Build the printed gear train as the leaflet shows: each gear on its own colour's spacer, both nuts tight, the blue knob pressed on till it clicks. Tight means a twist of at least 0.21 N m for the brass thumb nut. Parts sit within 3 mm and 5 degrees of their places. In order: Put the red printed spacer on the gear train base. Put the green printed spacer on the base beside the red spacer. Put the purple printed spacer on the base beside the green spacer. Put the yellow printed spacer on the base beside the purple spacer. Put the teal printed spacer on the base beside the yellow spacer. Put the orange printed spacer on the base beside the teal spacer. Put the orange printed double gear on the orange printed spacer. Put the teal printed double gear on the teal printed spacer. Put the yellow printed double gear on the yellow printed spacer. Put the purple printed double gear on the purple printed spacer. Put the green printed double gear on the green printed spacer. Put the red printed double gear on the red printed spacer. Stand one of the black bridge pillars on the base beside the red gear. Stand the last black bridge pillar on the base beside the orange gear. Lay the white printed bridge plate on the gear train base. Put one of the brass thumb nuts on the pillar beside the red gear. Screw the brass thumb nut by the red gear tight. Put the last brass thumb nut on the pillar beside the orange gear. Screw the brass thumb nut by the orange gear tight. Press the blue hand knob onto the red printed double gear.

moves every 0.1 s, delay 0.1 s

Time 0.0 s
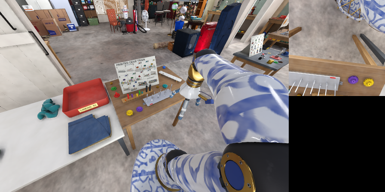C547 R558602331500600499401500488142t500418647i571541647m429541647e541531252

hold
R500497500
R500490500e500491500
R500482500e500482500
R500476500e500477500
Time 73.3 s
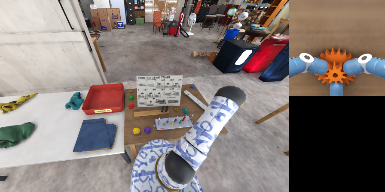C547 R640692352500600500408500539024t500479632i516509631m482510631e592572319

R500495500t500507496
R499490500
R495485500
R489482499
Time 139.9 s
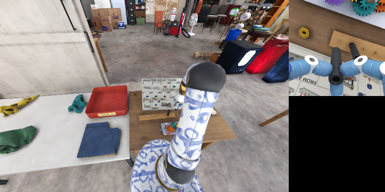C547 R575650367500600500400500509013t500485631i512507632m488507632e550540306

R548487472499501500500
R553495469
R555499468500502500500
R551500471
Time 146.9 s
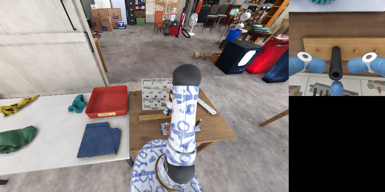C547 R559675369500600499408500540031t500476633i521512632m480512632e542550321

hold
hold
Rt500505500i496498500m504498500
hold
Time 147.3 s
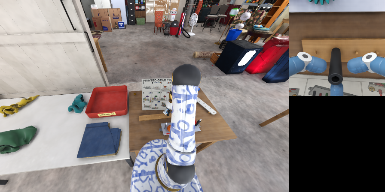C547 R559676369500600499408500540031t500476633i521512632m480512632e542550322

Rt500505500i496498500m504498500
Rt500504500i496498500m504497500
Rt500503500i496498500m504497500
Rt500504500i496498500m504497500
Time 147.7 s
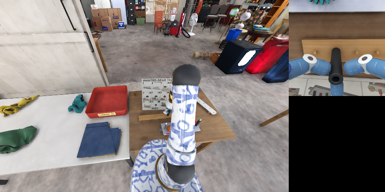C547 R559676369500600499408500540018t500483633i515509632m485508633e542550322

Rt500501500i496497500m502499500
Rt500499500i496497501m499500500
Rt500502498i497498498m504498497
Rt500506496i495497495m508496495
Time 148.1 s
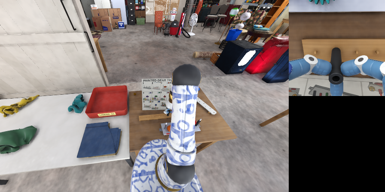C547 R559676369500600499408500540015t500483633i512507633m486508633e542550322

Rt500507496i495497495m509495495
hold
Rt500505497m507495496
R500498500
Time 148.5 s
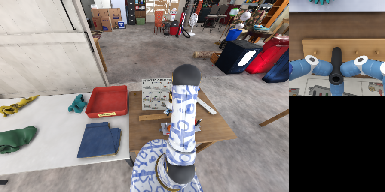C547 R559676369500600499408500540013t500485632i512507632m488507632e542550322

R500494500500501500500
R500488500500502500500
R500483500500502500500
R500479500500502500500
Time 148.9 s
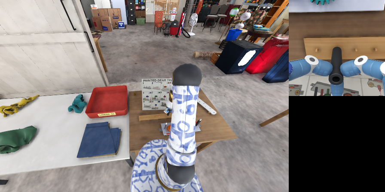C547 R559673369500600499409500541013t500485632i512507632m488507632e542549320

R500474500500502500500
R500468498500503500500
R499464495i494497496m507494495
R495463487500502500500t500506496i493496495m508493494
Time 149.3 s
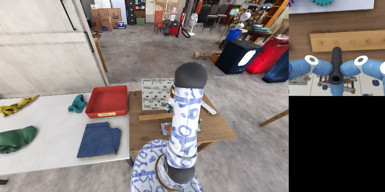C547 R559659368500600500411500545013t500485632i512507632m488507632e541542310

R490465477500502500500t500507496i492496494m509493493
R486472465500503500500i491496494
R482484453499503501500
R481494450499502501500m509493493
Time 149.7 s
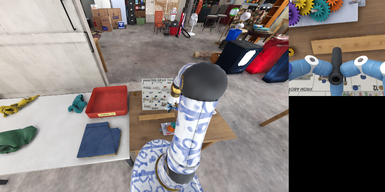C547 R554647354500600501412500548013t500485632i512507631m488507632e540534292

R483498455499502500500
R486500464499502500500
R490500475499502500500
R494500485499502500500
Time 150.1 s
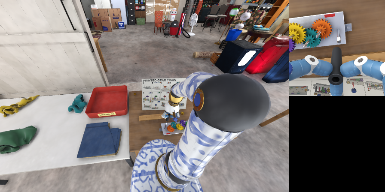C547 R548647340500600501414500550013t500485632i512507631m487507632e541531279

Rt500506496i494496496m508494494
R499500498t500505497i495497497m506495495
R500500500499500501500
hold
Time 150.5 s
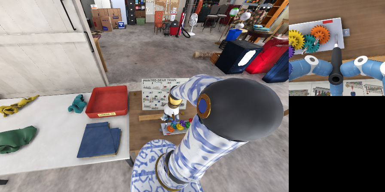C547 R547646337500600500414500552013t500485632i512507631m487507632e542530276

Rm506494495
hold
R500501500500500499500
R500504500500500498500
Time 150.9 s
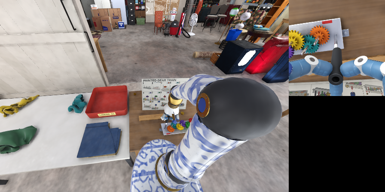C547 R547647337499600500414500552013t500485632i512507631m487506632e542531276

R500505500500500498500
R500505500
R500506500
R500506500
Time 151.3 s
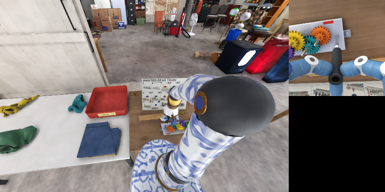C547 R547649337502600500414502552013t500485632i512507631m487506632e541531278

R501505500
R501503500
hold
hold
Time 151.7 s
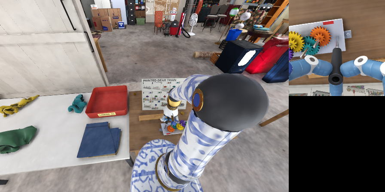C547 R547651337502600500414502552013t500485632i512507631m487506632e541531279

R500508500
R500517500
R500526500
R500530500t500506496i494496496m508494494
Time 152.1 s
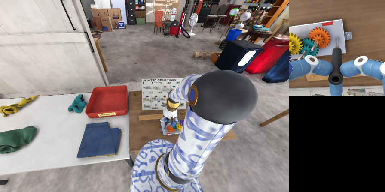C547 R547656337502600499414502552013t500485632i512507631m487506632e540532283

R500532500t500507496i493495495m509494494
R500531500m510493493
R500527499
R500521500501500499500i492495494
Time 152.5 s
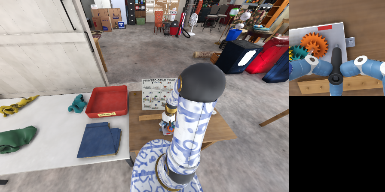C547 R547669337502600499414502552013t500485632i512507631m487506632e538535296

R500514500t500508495
R500509500
R500505499t500506496i494496496m508494494
Rt500505497i495497497m507495495
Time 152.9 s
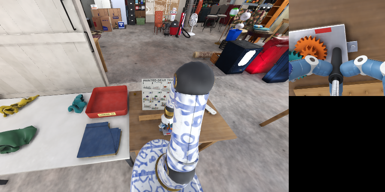C547 R547675337503600500414502552013t500485632i512507631m487506632e538538303

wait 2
Rt500503500i498499500m504497499
Rt500491509i510506511m492504510
Rt500465517i534520518m467519518
Rt500447514i547528515m453528515
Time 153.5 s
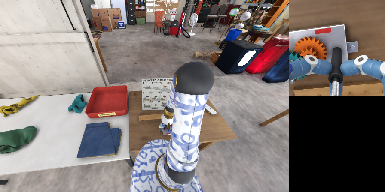C547 R547675337502600500414502552024t500479639i518510639m483508639e538538304

Rt500453505i545527503m454528503
Rt500471498
Rt500484497i514508496m486509496
hold
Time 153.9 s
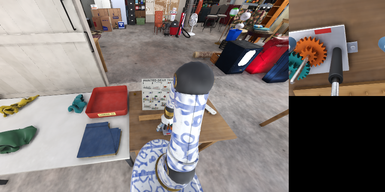C547 R547675337502600500414502552134t500426649i565538648m435537648e538538304

Rt500495498
Rt500507500i497498500m503498500
R500498500t500513500i492495500m509495500
R500496500t500513500i490494500m510494500
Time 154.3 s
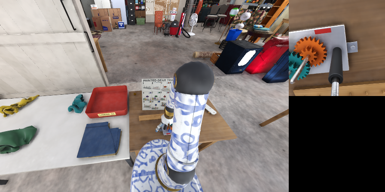C547 R547675337502600500414502552142t500420647i570540647m430540647e538538304

R500495500t500508499i491495499m509495499
R500494500t500505499i491495499m509495499
R500492500t500504500i490494500m510495500
R500490500t500505500i496497500m504498500
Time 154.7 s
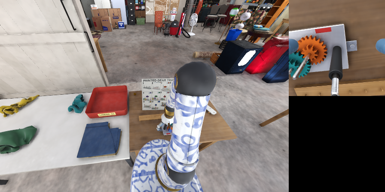C547 R547673337502600500414502552115t500434647i557533647m443533647e538537302

R500488500t500506500i496497500m504497500
R500487500t500499500i498499500m502498500
R501485500t500501500i491495500m509495500
R500484500i499499500m501499500
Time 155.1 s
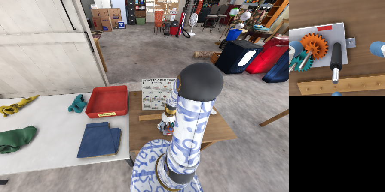C547 R547668337502600500414502552102t500439647i551529646m449529647e538535296

R500485500i498499500m502499500
R500487501t500504500i503502500m497502500
R500491501
R500494500
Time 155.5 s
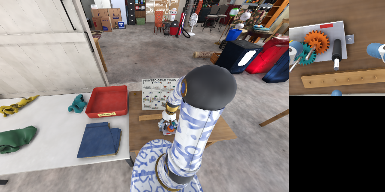C547 R547662337502600500414502552097t500441647i548527647m452527647e539533290

hold
hold
hold
hold
hold
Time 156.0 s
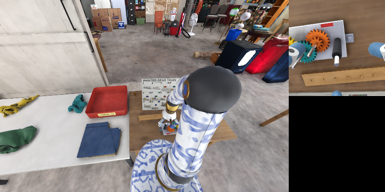C547 R547661337503600500414502552098t500443647i549528647m450529647e539533288

B500497500
B499488500
B497478500
R502500500500500501500 B496468500
B495460500
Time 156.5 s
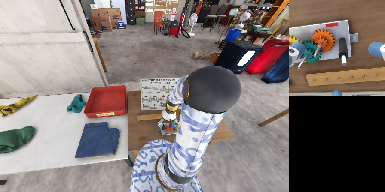C547 R547661337503600500414502552098t500443647i549528647m450529647e539533288

B495455500
B494453500
B494453500
B495456500
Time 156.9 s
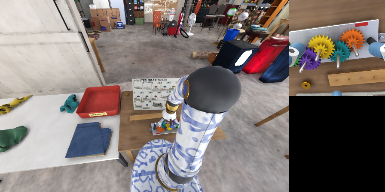C547 R547661337502600500414502552098t500443647i549528647m450529647e539533288

B496460500
B496468500
B497477500
B498489500
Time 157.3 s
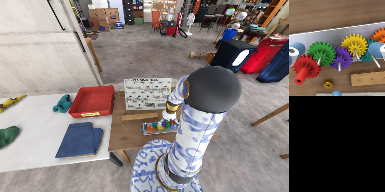C547 R547661337502600500414502552098t500443647i549528647m450529647e539533288

hold
hold
hold
hold
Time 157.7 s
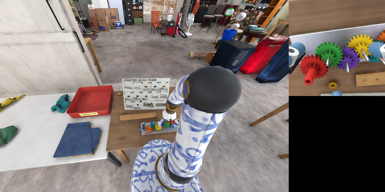C547 R547661337502600500414502552098t500443647i549528647m450529647e539533289

hold
R506494506500494500500t500501500i499499500m501499500
R513489515500487500500t500505500i496498500m504498500
R523489527500484500500
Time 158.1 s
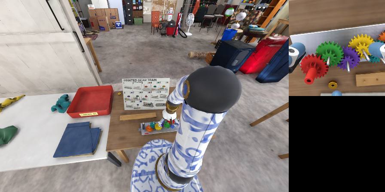C547 R548660338502600500413502549098t500443647i549528647m451528647e540533288

R531492536500484500500i496498500m504498500
R537495542500485500500
R540497546500485500500t500501500
R542498547500484500500t500503500i494497500m506497500
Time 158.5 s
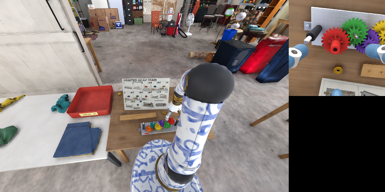C547 R560656352501600500404501527088t500448647i545526647m455526647e542536297

R542500547501484499500t500501500i499500500m501499500
R541503547501485499500
R541506548501485499500i502501500m498501500
R541511547501484500500
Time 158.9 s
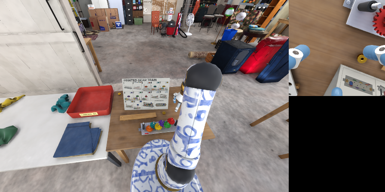C547 R578656372501600499400501504084t500449647i543525647m457525647e550544313

R540517546501484500500
R538524544501485499500
R534531540501485499500
R529534533501484499500
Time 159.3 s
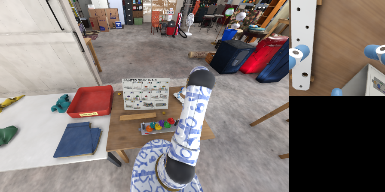C547 R594663392500600499402500481085t500449647i544526647m456525647e562561329

R522533525501484500500
R514526517502485500500
R508519511502486499500
R504510506501491499500
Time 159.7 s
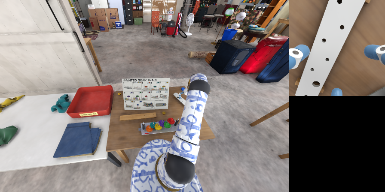C547 R604676403500600499409499459085t500449647i544526647m456525647e571579337

R501503502
hold
hold
R499506500
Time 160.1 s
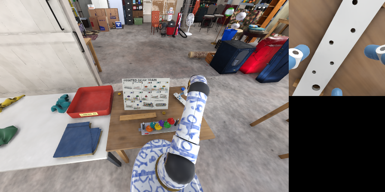C547 R605678404500600499413500451085t500449647i544526647m456525647e572582338

R499513499500499500500
R499518499
R500519499
R500515500
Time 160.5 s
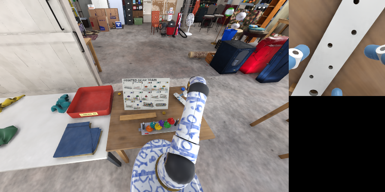C547 R605683404500600499413500451085t500449647i544526647m456525647e573584339

R500510500
R500505500
R500502500
hold
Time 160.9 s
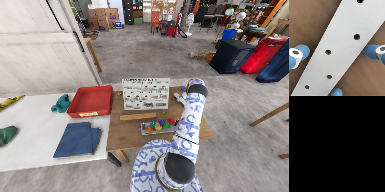C547 R605688404500600499413500451085t500449647i544526647m456525647e573587340

R500500500500500501500
R500499500
hold
Rt500510500
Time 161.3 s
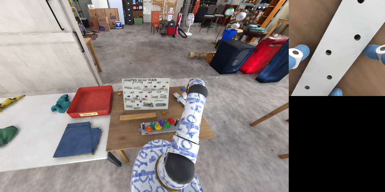C547 R605688404500600499413499451085t500449647i544526647m456525647e574587340

Rt500509501
Rt500508501
Rt500508500
Rt500509500
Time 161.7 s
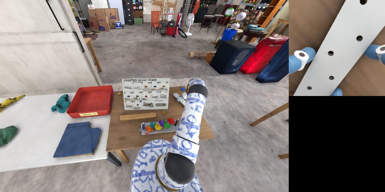C547 R605688404500600499413499451079t500458648i544526647m456525647e574587340

Rt500510499
Rt500511498
Rt500511498i500498500m500498500
Rt500509498i500497500m500497500
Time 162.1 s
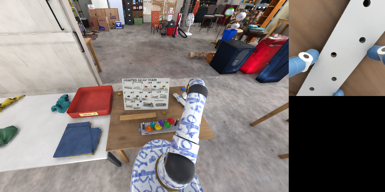C547 R605688404500600499413499451078t500464648i544528647m456528647e574587340

Ri500496500m500496500
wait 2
R500495500500509500500e494497501
R500490500500518500500
R499484500500522500500
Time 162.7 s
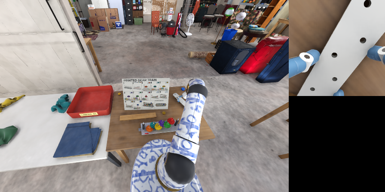C547 R605687404499600499411499455077t500465648i544529647m456529647e573587340

R500479499500522500500
R500473499500522500500
R499468500500522500500
R498463498500522500500
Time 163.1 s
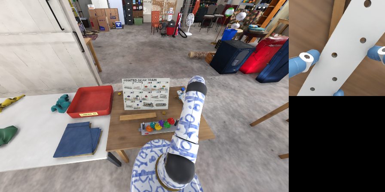C547 R605679404499600500401499486077t500465648i544529647m456529647e570582339

R494460495500522500500
R485461486499521500500
R475464477499521500500
R464476467500522500500
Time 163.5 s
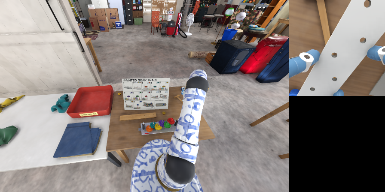C547 R602663401500600500402500519077t500465648i544529647m456529647e565571335

R457488460500522501500
R453495457499522501500e466464473
R452498456498522501500
R452500457499521501500
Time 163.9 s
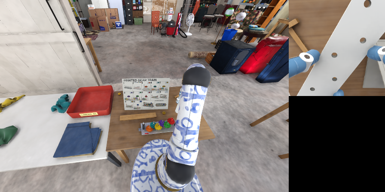C547 R585656386500600501413499550078t500465648i544529647m456529647e552552323

R453500456499521500500
R453500456498522500500
R451500456498522501500
R452501456499521501500
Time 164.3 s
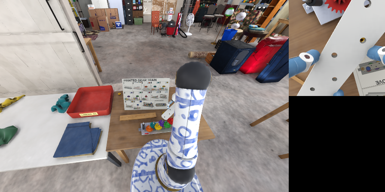C547 R565656367500600501434500575078t500465648i544529647m456529647e540541309

R453503457499521501500
R458504462499522501500
R465505468499522501500
R474504476499521501500
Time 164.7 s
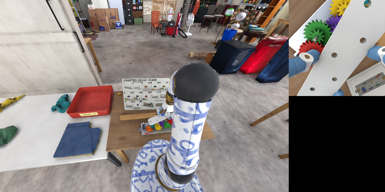C547 R546657350500600501461499592078t500465648i544529647m456529647e535535295

R483503484499520501500
R491502492499513501500
hold
hold
